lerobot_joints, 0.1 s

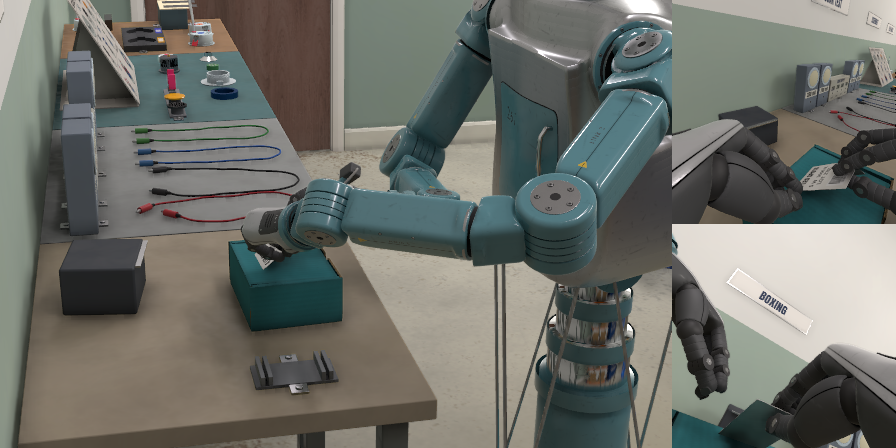R joints 40 7 -79 98 -63 -91 99, 516 6 113, 86 0 -52, 49 -30 82, 0, tips 15 41 124, 20 51 125, 4 54 125. L joints 67 39 -66 81 110 -46 0, 550 76 116, -34 -61 -71, -84 54 -7, 0, tips 15 -41 124, 22 -51 125, 4 -49 125. Torso joints 259. Base. Camera 880 1497 724, -26 -90 -36, -96 28 0
{"right_j1.pos": 39.9, "right_j2.pos": 7.4, "right_j3.pos": -79.1, "right_j4.pos": 98.2, "right_j5.pos": -63.3, "right_j6.pos": -90.9, "right_j7.pos": 98.7, "right_grip.pos": 0, "right_thumb_x.pos": 14.8, "right_thumb_y.pos": 41.3, "right_thumb_z.pos": 123.6, "right_index_x.pos": 20.5, "right_index_y.pos": 51.0, "right_index_z.pos": 125.5, "right_middle_x.pos": 3.8, "right_middle_y.pos": 54.3, "right_middle_z.pos": 124.7, "left_j1.pos": 67.4, "left_j2.pos": 38.9, "left_j3.pos": -65.5, "left_j4.pos": 81.4, "left_j5.pos": 109.9, "left_j6.pos": -46.5, "left_j7.pos": -0.2, "left_grip.pos": 0, "left_thumb_x.pos": 14.8, "left_thumb_y.pos": -41.4, "left_thumb_z.pos": 123.9, "left_index_x.pos": 21.6, "left_index_y.pos": -51.2, "left_index_z.pos": 125.5, "left_middle_x.pos": 4.3, "left_middle_y.pos": -49.4, "left_middle_z.pos": 124.6, "t1.pos": 259.3, "forward.pos": 0.0, "left.pos": 0.0, "turn_left.pos": 0.0}

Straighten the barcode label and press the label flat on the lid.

{"right_j1.pos": 39.0, "right_j2.pos": 7.4, "right_j3.pos": -79.7, "right_j4.pos": 96.9, "right_j5.pos": -64.3, "right_j6.pos": -90.9, "right_j7.pos": 100.4, "right_grip.pos": 0, "right_thumb_x.pos": 16.1, "right_thumb_y.pos": 47.7, "right_thumb_z.pos": 121.5, "right_index_x.pos": 20.0, "right_index_y.pos": 44.1, "right_index_z.pos": 122.6, "right_middle_x.pos": 4.0, "right_middle_y.pos": 52.3, "right_middle_z.pos": 123.8, "left_j1.pos": 69.5, "left_j2.pos": 33.7, "left_j3.pos": -70.0, "left_j4.pos": 80.9, "left_j5.pos": 105.7, "left_j6.pos": -41.5, "left_j7.pos": 5.7, "left_grip.pos": 0, "left_thumb_x.pos": 15.8, "left_thumb_y.pos": -44.3, "left_thumb_z.pos": 123.6, "left_index_x.pos": 21.0, "left_index_y.pos": -48.9, "left_index_z.pos": 124.4, "left_middle_x.pos": 4.4, "left_middle_y.pos": -48.5, "left_middle_z.pos": 123.7, "t1.pos": 258.6, "forward.pos": 0.1, "left.pos": 0.0, "turn_left.pos": 0.0}
